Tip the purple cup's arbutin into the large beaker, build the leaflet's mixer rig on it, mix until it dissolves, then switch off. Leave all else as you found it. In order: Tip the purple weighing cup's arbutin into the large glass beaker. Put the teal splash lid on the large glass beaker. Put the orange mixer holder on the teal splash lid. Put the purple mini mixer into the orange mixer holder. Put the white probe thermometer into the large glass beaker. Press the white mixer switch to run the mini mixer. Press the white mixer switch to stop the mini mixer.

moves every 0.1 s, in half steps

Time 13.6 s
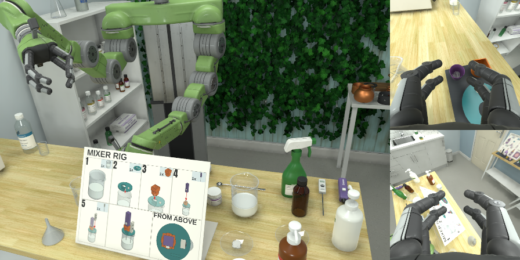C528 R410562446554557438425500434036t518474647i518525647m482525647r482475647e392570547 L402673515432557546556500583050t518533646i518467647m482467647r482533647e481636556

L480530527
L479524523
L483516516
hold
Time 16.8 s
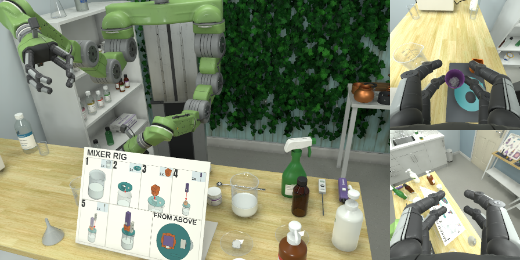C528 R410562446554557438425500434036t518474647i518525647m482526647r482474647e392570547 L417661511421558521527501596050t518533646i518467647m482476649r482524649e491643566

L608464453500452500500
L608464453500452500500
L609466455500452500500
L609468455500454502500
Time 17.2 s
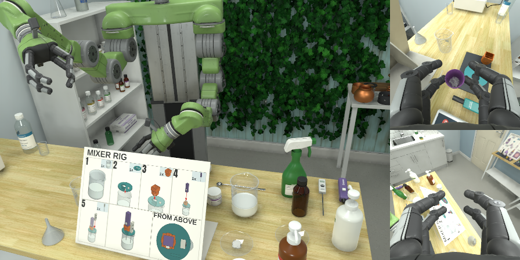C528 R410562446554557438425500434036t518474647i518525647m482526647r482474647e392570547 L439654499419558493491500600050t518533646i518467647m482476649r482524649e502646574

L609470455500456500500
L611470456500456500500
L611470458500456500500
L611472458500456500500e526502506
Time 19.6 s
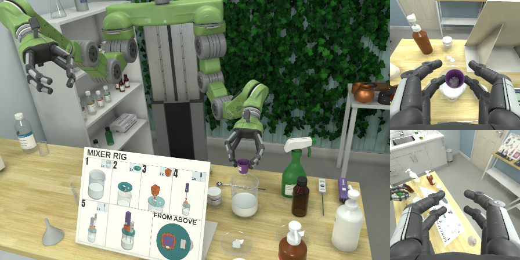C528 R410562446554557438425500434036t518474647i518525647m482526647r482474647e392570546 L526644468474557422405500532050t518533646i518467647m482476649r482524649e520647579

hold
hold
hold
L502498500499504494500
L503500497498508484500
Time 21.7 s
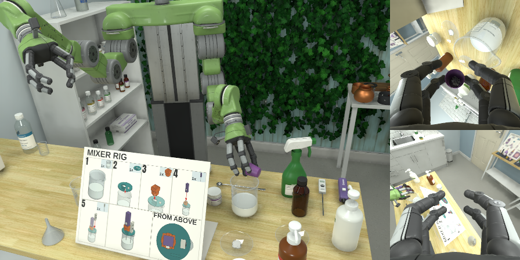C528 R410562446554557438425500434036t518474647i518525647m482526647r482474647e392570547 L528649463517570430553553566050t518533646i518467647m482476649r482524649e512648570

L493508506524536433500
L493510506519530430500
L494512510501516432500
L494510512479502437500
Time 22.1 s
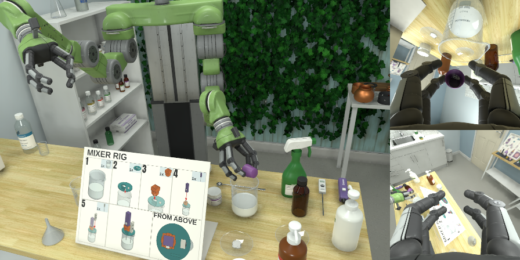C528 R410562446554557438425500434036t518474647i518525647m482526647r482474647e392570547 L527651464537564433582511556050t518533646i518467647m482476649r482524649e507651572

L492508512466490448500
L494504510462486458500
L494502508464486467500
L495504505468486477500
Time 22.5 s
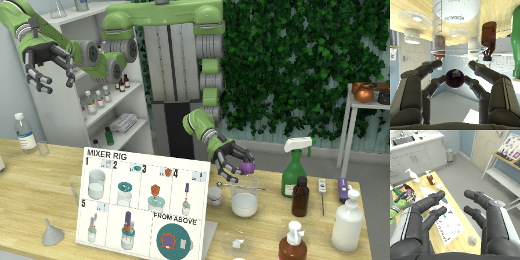C528 R410562447554557438425500434036t518474647i518525647m482526647r482474647e392570547 L526651465559531425579499561050t518533646i518467647m482476649r482524649e504660583

L497504503476490485500
L498500502483494489500
L501500504490496494500
hold
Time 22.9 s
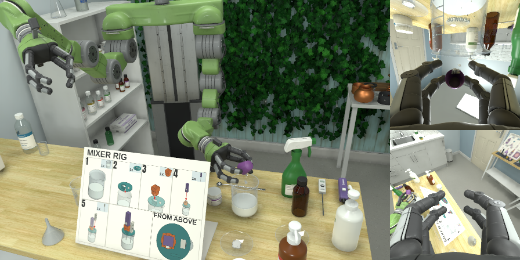C528 R410562446554557438425500434036t518474647i518525647m482526647r482474647e392570547 L526651465565516426575500566050t518533646i518467647m482476649r482524649e503662585

hold
L500498502
hold
hold
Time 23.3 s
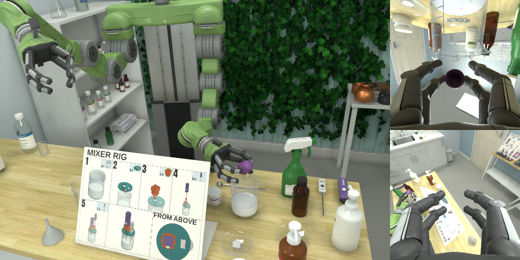C528 R410562446554557438425500434036t518474647i518525647m482526647r482474647e392570547 L526651465565516426575500566050t518533646i518467647m482476649r482524649e503662585

hold
hold
hold
hold
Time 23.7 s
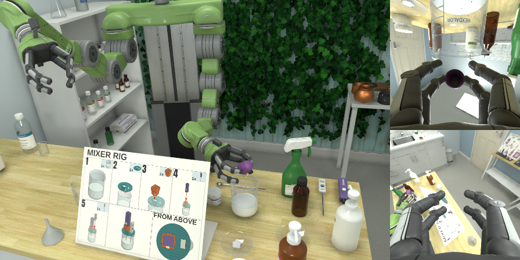C528 R410562446554557438425500434036t518474647i518525647m482526647r482474647e392570547 L526651465565516426575500566050t518533646i518467647m482476649r482524649e503662585

hold
hold
L502496502507502505500
L504492501513506511500
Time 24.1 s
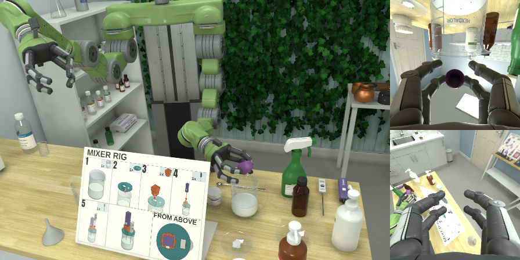C528 R410562446554557438425500434036t518474647i518525647m482526647r482474647e392570547 L526651465564518426576500565050t518533646i518467647m482476649r482524649e503661584

L506488499521510520500
L506486499529512526500
L507482496536514533500
L505480495541516538500
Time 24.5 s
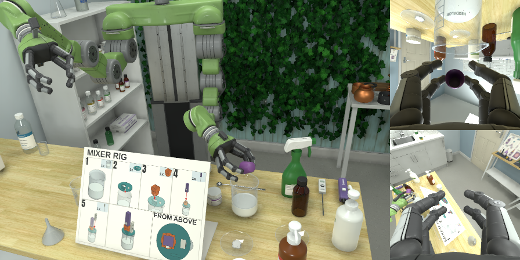C528 R410562446554557438425500434036t518474647i518525647m482526647r482474647e392570547 L527650465553543427581501559050t518533646i518467647m482476649r482524649e504657579

L493476497544514539500
L472476502541510538500
L432482518541504536500
L398492532541498536500
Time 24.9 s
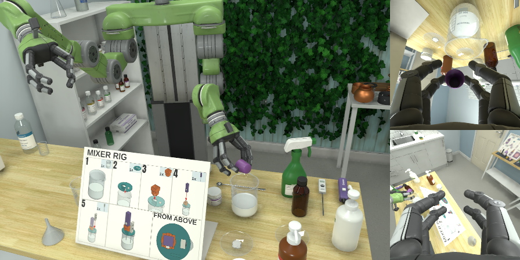C528 R410562446554557438425500434036t518474647i518525647m482526647r482474647e392570547 L520646466532575442584506554050t518533646i518467647m482476649r482524649e505644565

L380504542541494534500e467442456
L379514544540492532500
L381522544538492532500
L385526545539492534500
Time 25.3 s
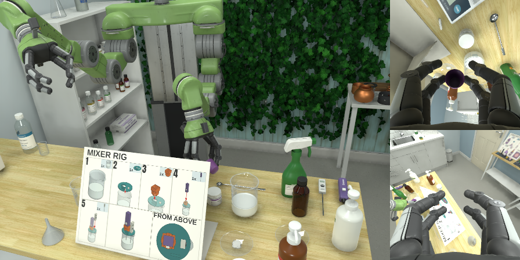C528 R410562446554557438425500434036t518474647i518525647m482526647r482474647e392570547 L495649475515593467579509560050t518533646i518467647m482476649r482524649e499632560

L386530547537492535500
L386534549536492533500
L386536551534492533500
L386536551534492533500
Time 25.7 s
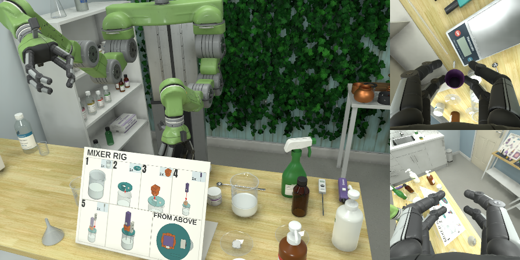C528 R410562446554557438425500434036t518474647i518525647m482526647r482474647e392570547 L470656485494599492574510567050t518533646i518467647m482476649r482524649e494622559

L387534553534492533500
L387534553532492534500e480482492
L385532555532490534500
L386530557532490534500
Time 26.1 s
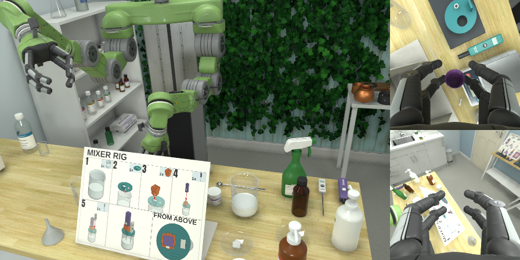C528 R410562446554557438425500434036t518474647i518525647m482526647r482474647e392570547 L446662496472595514568509573050t518533646i518467647m482476649r482524649e490618559

L386528559534490533500
L388524557532490534500e478522493
L386524559534490533500
L386522559534490533500
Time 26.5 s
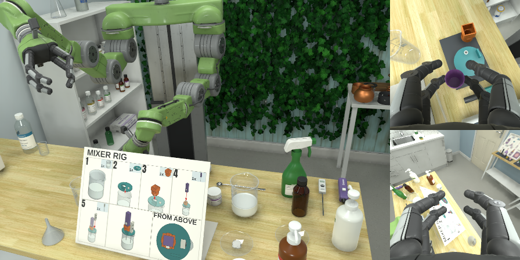C528 R410562446554557438425500434036t518474647i518525647m482526647r482474647e392570547 L422667509451580533562506578050t518533646i518467647m482476649r482524649e485621559

L388518557532490532500
L396522555530492530500
L424532542524494523500
R503498503 L455546527516494515500
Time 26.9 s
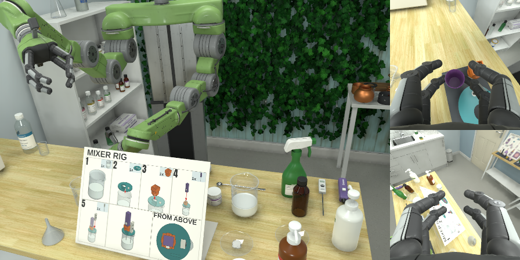C528 R410562446554557438425500434036t518474647i518525647m482526647r482474647e392570547 L401671519435561545558501582050t518533646i518467647m482476649r482524649e480625558

L480548513
L495540505
L501522504
L503508503
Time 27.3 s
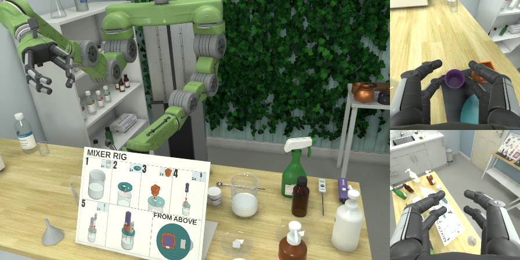C528 R410562446554557438425500434036t518474647i518525647m482526647r482474647e392570547 L398678521432557546556500583050t518533646i518467647m482476649r482524649e479629558

hold
hold
hold
hold
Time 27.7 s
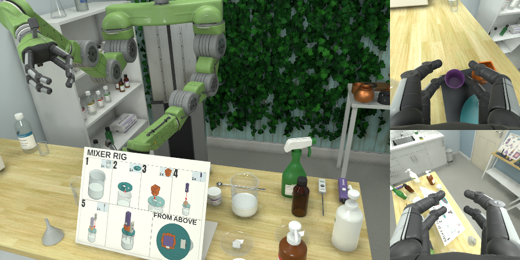C528 R410562446554557438425500434036t518474647i518525647m482526647r482474647e392570547 L398679521432558546556500583050t518533646i518467647m482476649r482524649e479629558

L505500503
hold
L505500503
hold
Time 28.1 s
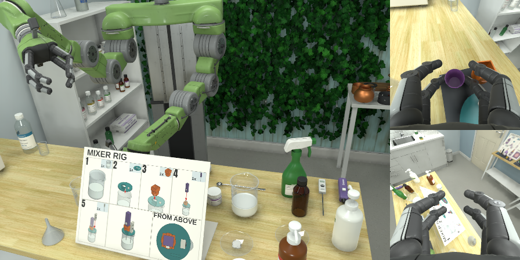C528 R410562446554557438425500434036t518474647i518525647m482526647r482474647e392570547 L398679521432558546556500583050t518533646i518467647m482476649r482524649e479629558

hold
hold
Lm500496500r500504500
hold
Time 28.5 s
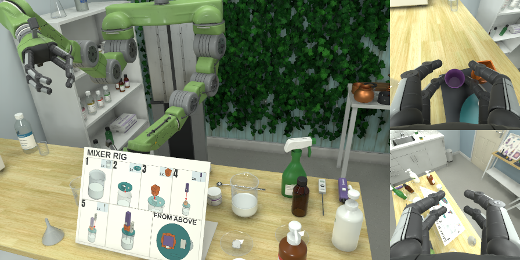C528 R410562446554557438425500434036t518474647i518525647m482526647r482474647e392570547 L398679521432558546556500583050t518533646i518467647m482475649r482525649e479629558

L503498503m500495500r500505500
hold
Lm500498499r500502499
Lm500498499r500502499
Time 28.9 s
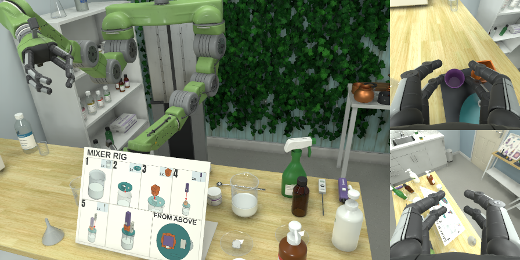C528 R410562446554557438425500434036t518474647i518525647m482526647r482474647e392570547 L398679521432558546556500583050t518533646i518467647m482471649r482529649e479629558

Lm500498499r500502499
Lm500498499r500502499
Lm500498499r500502499
Lm500498499r500502499
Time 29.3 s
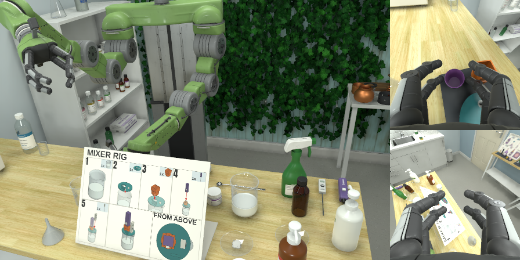C528 R410562446554557438425500434036t518474647i518525647m482526647r482474647e392570547 L398679521432558546556500583050t518533646i518467647m482469648r482531648e479629558

Lm500497499r500502499
Lr500503499
L504496501t500502501i500497500m500497500r500503500
L515480494t500508501i500492500m500492500r500508500
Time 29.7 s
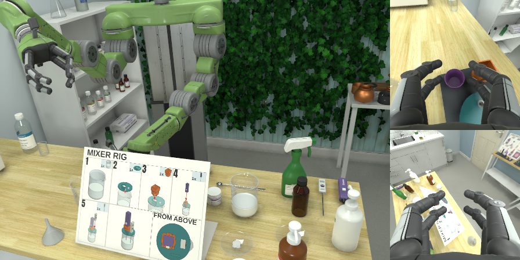C528 R410562446554557438425500434036t518474647i518525647m482526647r482474647e392570547 L398679521432558546556500583051t518534647i518467647m482466647r482534647e479629558

L529462485t500513500i500486500m500487500r500513500
L539454483497502495500t500516500i500483500m500484500r500516500
L543458490491504488500t500517500i500482500m500482500r500518500
L540472503480508476500t500516500i500483500m500484500r500517500
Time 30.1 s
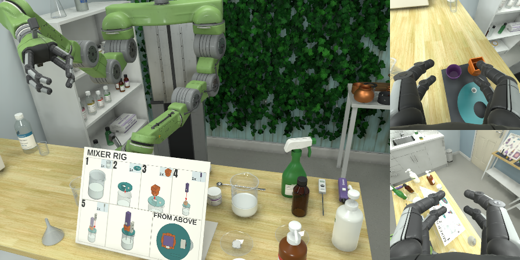C528 R410562446554557438425500434036t518474647i518525647m482526647r482474647e392570547 L405671517435562545557500582087t518552647i518449647m482449647r482551647e482625558

L534486515471512464500i500489499m500489499
L532496521463516455500
L534502523458518450500
L536504521455516449500m500499500
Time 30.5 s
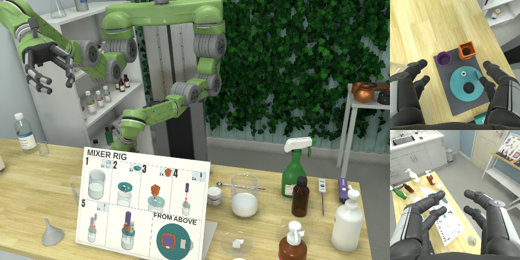C528 R410562446554557438425500434036t518474647i518525647m482526647r482474647e392570547 L413670520461587530565503576108t518562647i518438646m482438646r482562647e480623566

L535506519458516452500
L532508515464514459500
L528508514471512464500
L521506512477508472500
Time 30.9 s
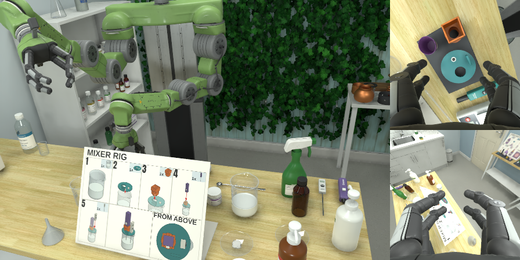C528 R410562446554557438425500434036t518474647i518525647m482526647r482474647e392570546 L421672522491599507573501569108t518562647i518438646m482438647r482562647e477624574

L516504509483506481500
hold
L505498503497502497500
L503498503
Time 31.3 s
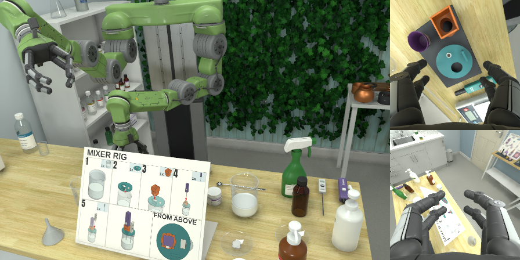C528 R410562446554557438425500434036t518474647i518525647m482526647r482474647e392570546 L423673522500600500575500566108t518562647i518438646m482438647r482562647e476625577

Le494512493
hold
hold
L502518502
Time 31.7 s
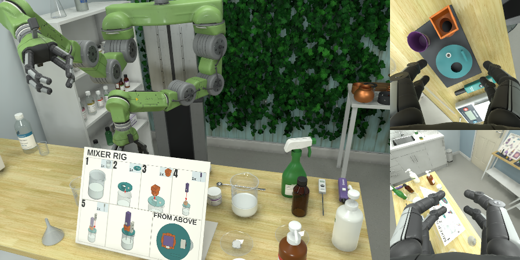C528 R410562446554557438425500434036t518474647i518525647m482526647r482474647e392570546 L423673523500600500575500566108t518562647i518438646m482438647r482562647e476626577

L502534500
L502542502
L502540502500498500500
L500538502
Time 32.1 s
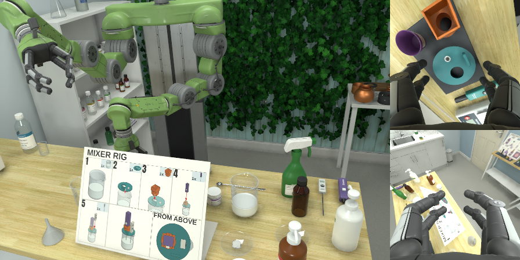C528 R410562446554557438425500434036t518474647i518525647m482526647r482474647e392570546 L423681522500600500575499567108t518562647i518438646m482438647r482562647e476630577

L500530502
L502516502
hold
hold
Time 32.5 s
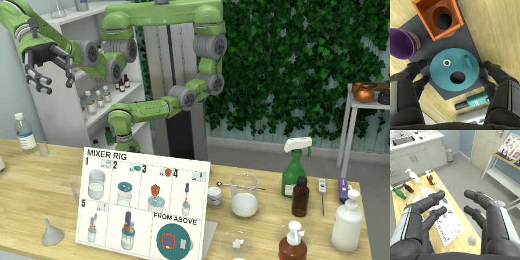C528 R410562446554557438425500434036t518474647i518525647m482526647r482474647e392570546 L423685522500600500574500567108t518562647i518438646m482438647r482562647e476632577

L503498503
Lt500497499i500503500m500503500r500499499
Lt500491499i500506500m500508500r500493499
Lt500490500m500510500r500490500
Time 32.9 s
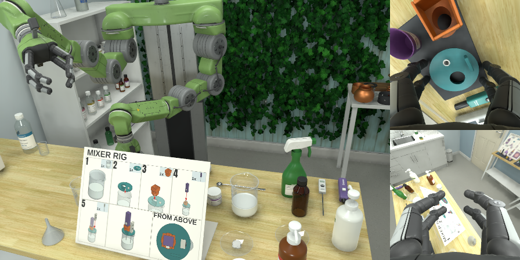C528 R410562446554557438425500434036t518474647i518525647m482526647r482474647e392570546 L423685522500600500574500567102t518558646i518441646m482441647r482559646e477632577

Lt500498500i500506500m500505500r500495500
Lt500501500i500506500m500504500r500496500
Lt500501500
Lt500498500r500498500
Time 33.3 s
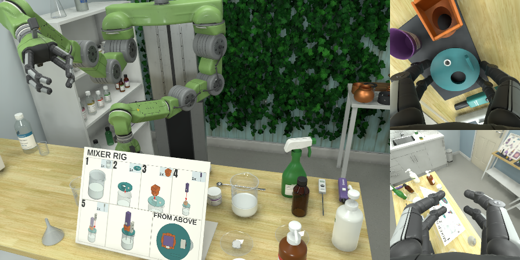C528 R410562446554557438425500434036t518474647i518525647m482526647r482474647e392570546 L423685522500600500574500567092t518555646i518447646m482447646r482553646e477632577

Lt500500501i500503500m500502500r500498500
Lt500495501i500511501m500510501r500489501
Lt500489500i500519500m500519500r500481500
Lt500486500i500523499m500522499r500476499
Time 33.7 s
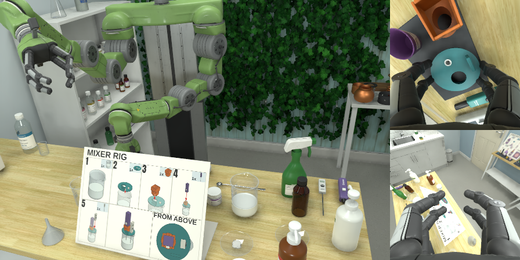C528 R410562446554557438425500434036t518474647i518525647m482526647r482474647e392570546 L423685522500600500574500567087t519553647i518450647m482450647r482552647e477632577

Lt500489500i500519499m500518499r500479499
Lt500492500i500515500m500514500r500484500
Lt500495500i500510500m500509500r500488500
Lt500497500i500507500m500506500r500491500
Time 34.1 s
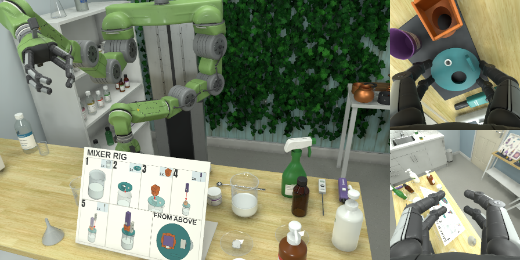C528 R410562446554557438425500434036t518474647i518525647m482526647r482474647e392570546 L423685522500600500574500567087t519552647i518450647m482450647r482552647e477632577

Lt499499500i500505500m500504500r500493500
Lt499500500i500503500m500502500r500495500
L502494502i500502500m500501500r500496500
L502474502t500501500i500502500m500501500r500497500
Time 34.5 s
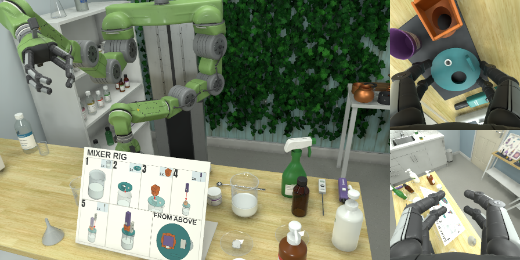C528 R410562446554557438425500434036t518474647i518525647m482526647r482474647e392570546 L423685522500600500574500567089t518554647i518449646m482449647r482553646e477632577

L507452496500504502500i500501500m500501500
L531442474502514500500
L560444447502528500500i500502500
L580450430502536500500t500498500i500505500m500504500r500494500
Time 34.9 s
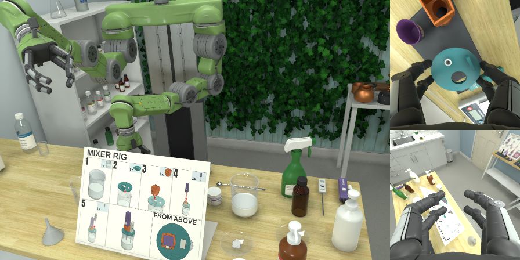C528 R410562446554557438425500434036t518474647i518525647m482526647r482474647e392570546 L428675517500600501581499559090t518555647i518449646m482449647r482553646e478626574

L592456426502540498500t500497500i500506500m500505500r500493500
L598458426500542498500i500507501m500506501r500492501
L598458428498542498500i500506501m500505501r500493501
L599456432497542497500t500499501i500504501m500503501r500494501
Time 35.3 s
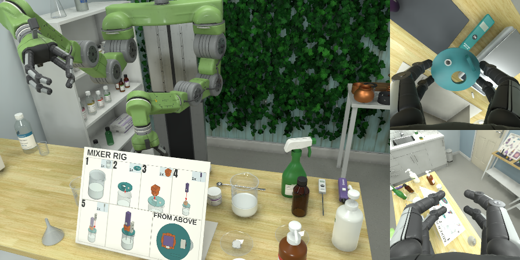C528 R410562446554557438425500434036t518474647i518525647m482526647r482474647e392570546 L448666500501600501595499532089t518554647i518449647m482450647r482553646e484622565

L602456435495542497500t500498500i500505500m500504500e532474460
L605458439495542497500t500496500i500507500m500506500r500491500e537470463
L606458443495542497500t500494500i500511500m500510500r500487500
L606460445497542497500i500510500m500509500r500488500
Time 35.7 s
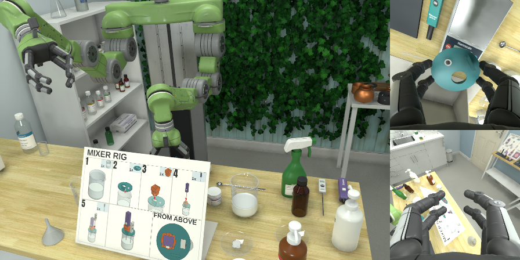C528 R410562446554557438425500434036t518474647i518525647m482526647r482474647e392570547 L470657486502600498600498501088t518553647i518450647m482450647r482552646e492617558

L610460444498542498500t500497500i500508500m500507500r500491500
L611464446500542500500t500498500i500506500m500505500r500493500
L613470445500544500500t500499500i500504500m500503500r500495500
L615480447502544500500t500500501i500503500m500502500r500496501
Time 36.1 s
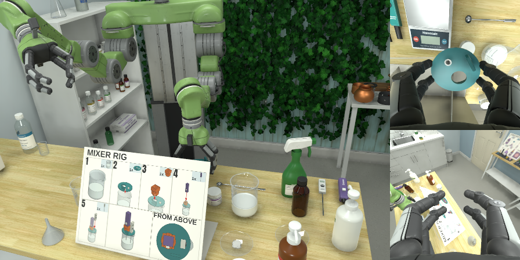C528 R410562446554557438425500434036t518474647i518525647m482526647r482474647e392570547 L493650473502600498595498470088t518554647i518449647m482450647r482553646e501612548

L613488447502544500500i500502500m500501500
L607498449502542502500r500496501e551470447
L598506455500536502500t500497500i500506500m500505500r500492500
L576510466500528500500t500493500i500511500m500510500r500487500
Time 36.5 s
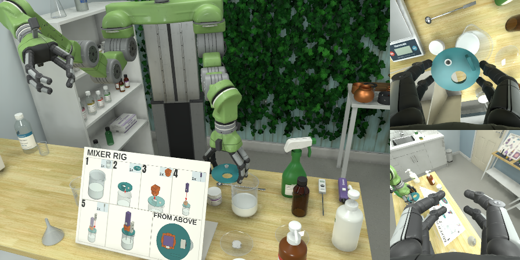C528 R410562446554557438425500434036t518474647i518525647m482526647r482474647e392570547 L515650462500600500582501443089t518554647i518449647m482449647r482553647e512606537

L550512478500520498500t500492500i500513500m500513500r500485500
L524506490498510498500t500494500i500512500m500511500r500487500
Lt500497500i500509500m500508500r500490500
Lt500498500i500507500m500506500r500492500
